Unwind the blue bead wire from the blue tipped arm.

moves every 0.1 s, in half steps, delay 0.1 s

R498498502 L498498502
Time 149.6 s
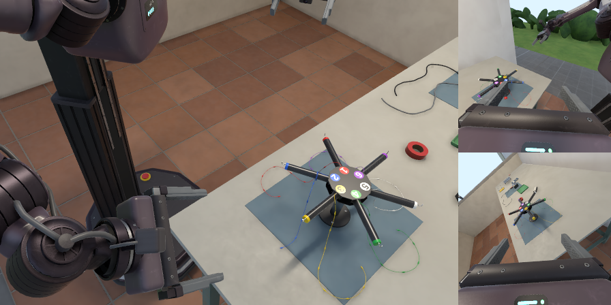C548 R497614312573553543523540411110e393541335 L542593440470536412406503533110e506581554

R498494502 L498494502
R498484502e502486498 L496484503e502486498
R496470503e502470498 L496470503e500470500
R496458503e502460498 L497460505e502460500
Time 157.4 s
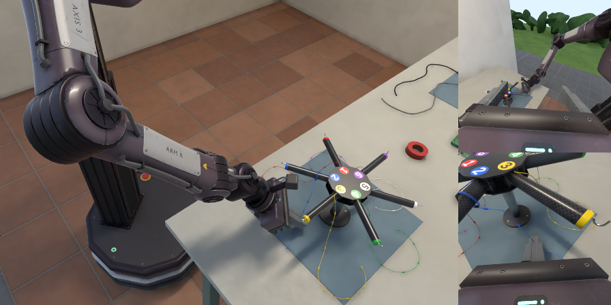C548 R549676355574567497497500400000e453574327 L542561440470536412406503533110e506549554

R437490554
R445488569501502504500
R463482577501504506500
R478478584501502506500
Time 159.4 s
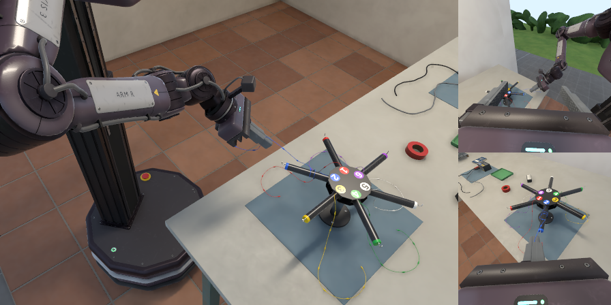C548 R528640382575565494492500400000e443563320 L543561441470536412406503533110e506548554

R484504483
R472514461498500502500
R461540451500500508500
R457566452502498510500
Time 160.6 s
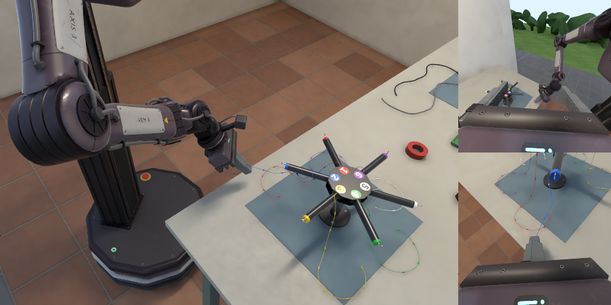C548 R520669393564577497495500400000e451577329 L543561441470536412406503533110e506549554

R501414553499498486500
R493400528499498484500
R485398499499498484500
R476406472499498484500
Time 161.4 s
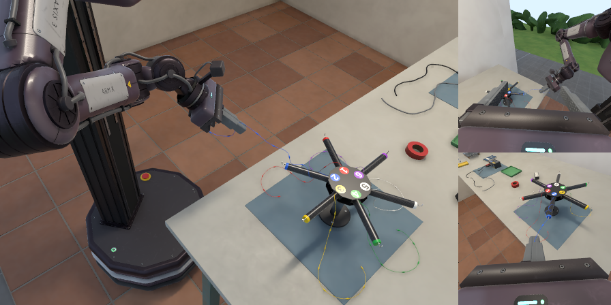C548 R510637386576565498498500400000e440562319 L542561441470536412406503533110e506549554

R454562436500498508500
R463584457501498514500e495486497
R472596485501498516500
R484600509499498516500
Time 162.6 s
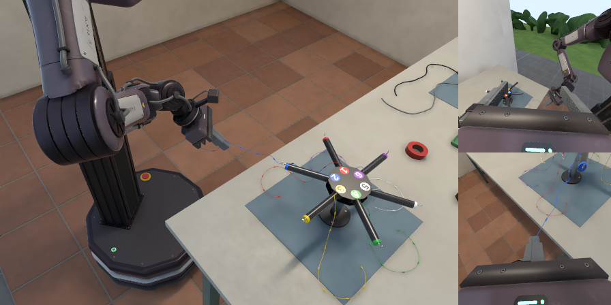C548 R505660406568574503504500400000e454581332 L543561441470536412406503533110e506549554

R493398497501498484500
R490400469501502484500e464478475
R482418442499502486500e444452456
R477442419500500488500
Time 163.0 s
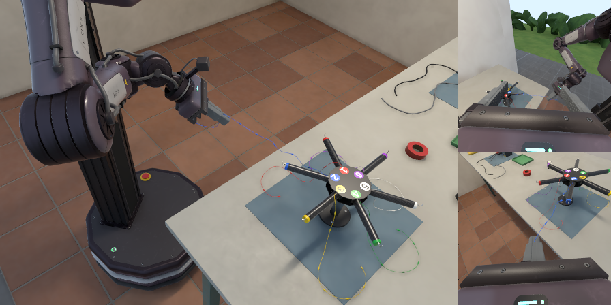C548 R503640401575566503504500400000e447575326 L542561441470536412406503533110e506549554

R472470406499498494500
R469496400500498498500
R471516400500504502500
R473530399501514504500
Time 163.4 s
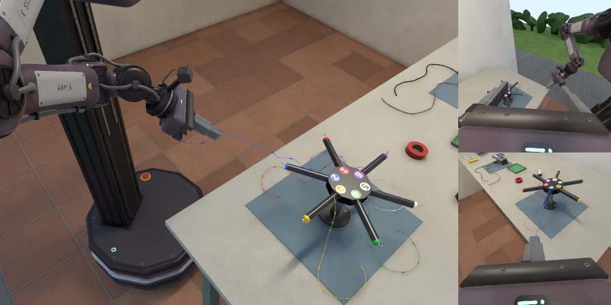C548 R497638379576565503504500400000e430551316 L542561440470536412406503533110e506549554

R482540402501524506500
R489552406500530508500
R496562413500528510500
R502570420502524512500
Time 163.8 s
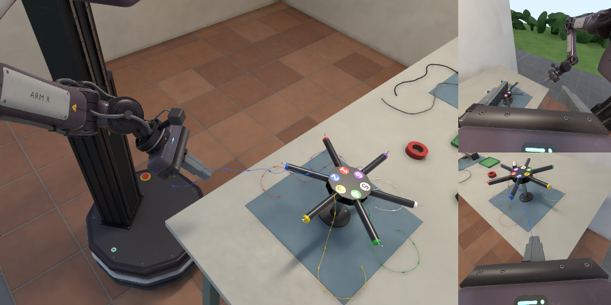C548 R494649358571569489484500401000e427547316 L542561441470536412406503533110e506549554

R508578431503518514500
R513584442503512514500
R516578458502506512500
R517566472500500512500
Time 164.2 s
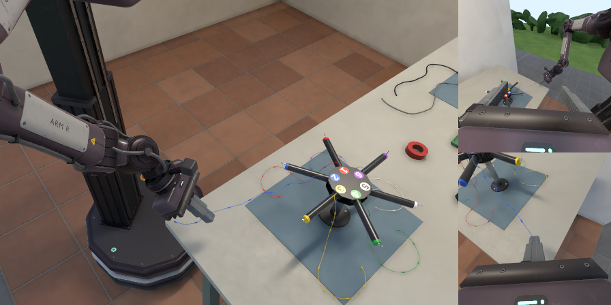C548 R498669344562576484475500403000e432553316 L542561440470536412406503533110e506549554

R513552485500498510500
R511538492501498506500 L496498503
R504520497501498504500
hold
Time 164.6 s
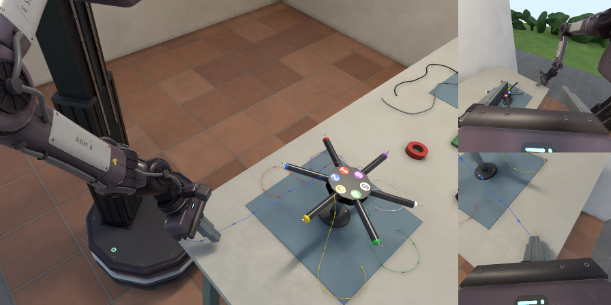C548 R501676342559579485476500403000e436557317 L542561440470536412406503533110e506549554

hold
hold
hold
hold
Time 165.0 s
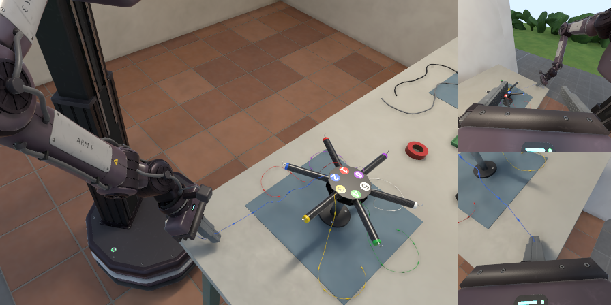C548 R500676342559579485476500403000e436557317 L542561440470536412406503533110e506549554

hold
hold
hold
hold
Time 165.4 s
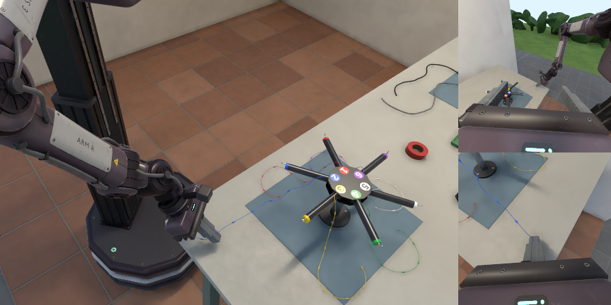C548 R500676342559579485477500403000e436557317 L542561440470536412406503533110e506549554

hold
hold
hold
hold
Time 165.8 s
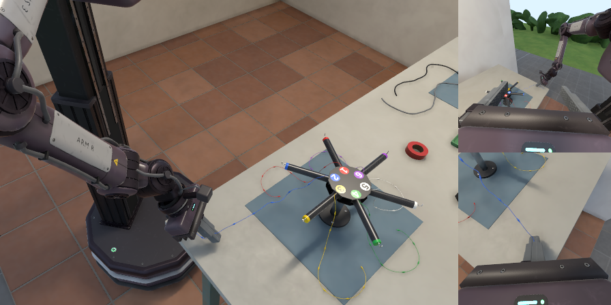C548 R500676342559579485477500403000e436557317 L542561440470536412406503533110e506549554

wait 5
R498498502500500500540
R498498502500500500540
R498498500500500500540
R498500500500500500540
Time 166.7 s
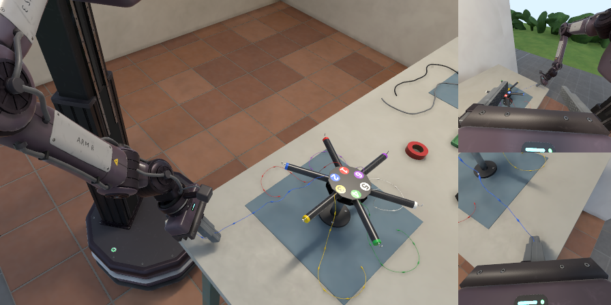C548 R500676342559579485477500403011e436556317 L542561440470536412406503533110e506549554

R498500500500500500534
R498498502
hold
hold
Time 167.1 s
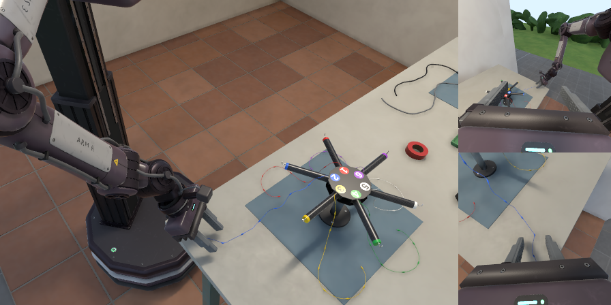C548 R500676343559579486477500403045e436556317 L542561440470536412406503533110e506549554

R498498500500500498504
R494486501
R489468504500500500511
R485444505
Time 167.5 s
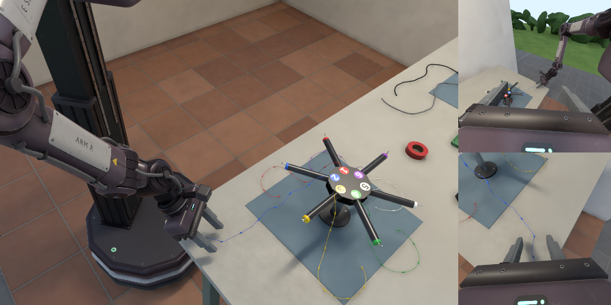C548 R499673343559579485476500403060e434554317 L542561440470536412406503533110e506549554

R481424506500500500512
R485410505
R492404502500500500512
R498404500
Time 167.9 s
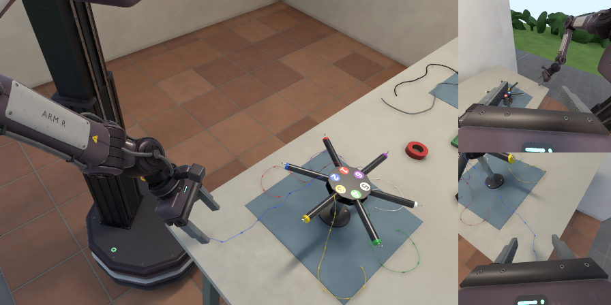C548 R497657343559579485476500403079e422540316 L542561440470536412406503533110e506549554

R498410502500500500505
R498426502
R498446500e462468514
R500468500e473486510
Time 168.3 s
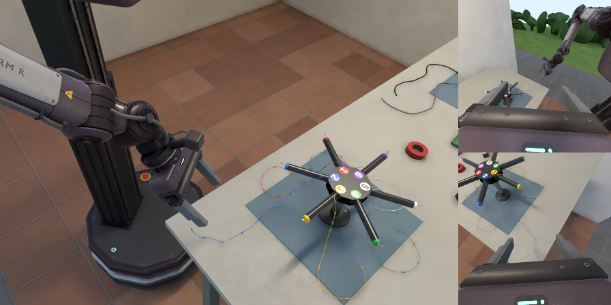C548 R497639343559579485476500403089e411528319 L542561440470536412406503533110e506549554

hold
hold
R498500502
hold
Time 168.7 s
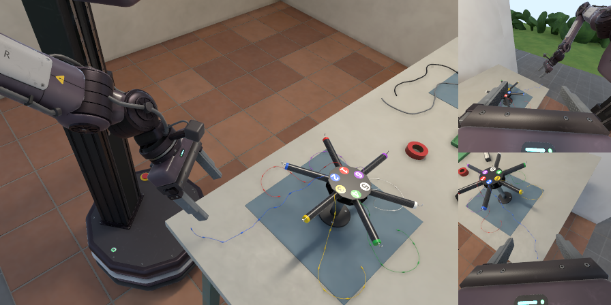C548 R497637343559579485476500403089e410528320 L542561440470536412406503533110e506549554

hold
hold
hold
hold
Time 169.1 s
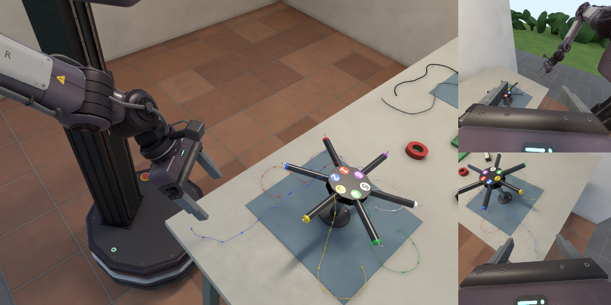C548 R497636343559579485476500403089e410528320 L542561440470536412406503533110e506549554

hold
R498498500
hold
hold
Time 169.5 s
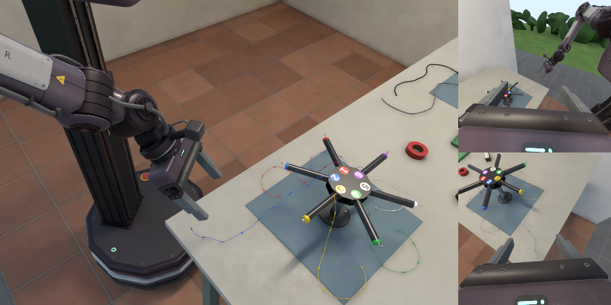C548 R497636343559579485476500403089e410528320 L542561440470536412406503533110e506549554

done
